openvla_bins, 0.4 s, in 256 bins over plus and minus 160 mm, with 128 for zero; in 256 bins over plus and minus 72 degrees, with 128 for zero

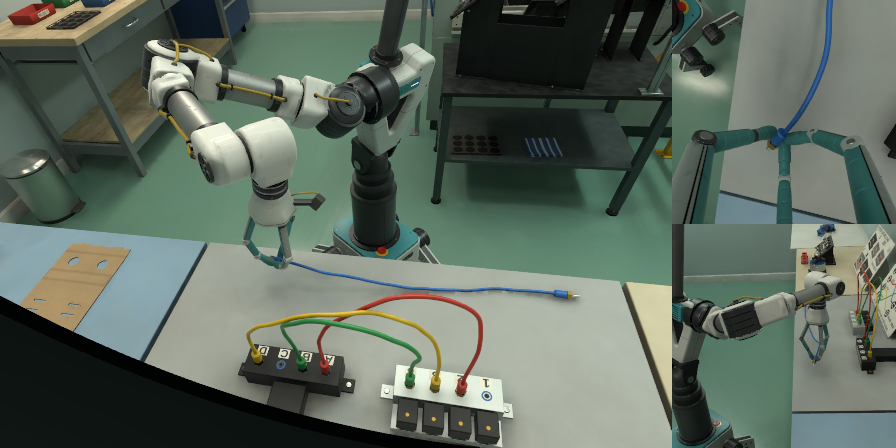R -123 77 851, -6 67 74, -43 65 -63, 8, tips 0 -16 199, 3 5 196, -7 5 197. Base. Camera 712, -8 -71 -70

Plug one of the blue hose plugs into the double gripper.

135 140 89 106 172 130 48 128 129 127 124 125 125 132 124 125 128 128 128
